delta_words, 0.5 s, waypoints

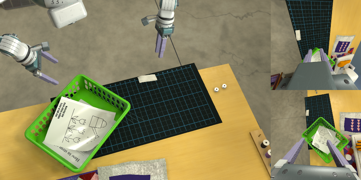R -286 1080 713, 44 88 16, 11 12 -99, 80. L 118 1164 869, -9 95 -31, 31 -27 -91, 28. Camera 2233, 1 86 51, 100 -2 0

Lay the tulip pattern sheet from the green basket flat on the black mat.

R left 18 down 4 near 26 tipaway 1 cw 7 L left 80 down 60 near 30 tipnear 11 cw 39 tipright 17
